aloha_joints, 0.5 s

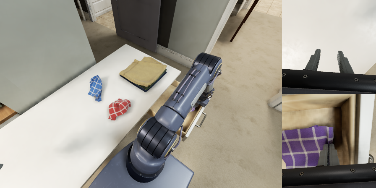R joints 92 54 -9 76 21 27 -22, 2 -701 722, 0 -9 -100, -100 1 0, 2. L joints 19 36 21 88 -33 59 -46, 524 257 981, 4 -8 -100, -87 -49 1, 40. Torso joints 565. Base. Head -52 54. Camera 17 -59 1568, 36 -46 -81, -78 -62 0
[0.335, 0.635, 0.363, 1.535, -0.568, 1.024, -0.801, 0.36, 1.597, 0.935, -0.152, 1.330, 0.366, 0.466, -0.378, 0.02, 0.565, 0.000, 0.000, 0.000, -0.902, 0.950]

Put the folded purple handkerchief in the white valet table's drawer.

[0.335, 0.635, 0.363, 1.535, -0.568, 1.024, -0.801, 0.36, 1.584, 0.940, -0.166, 1.321, 0.361, 0.477, -0.363, 0.17, 0.565, 0.000, 0.000, 0.000, -0.902, 0.950]
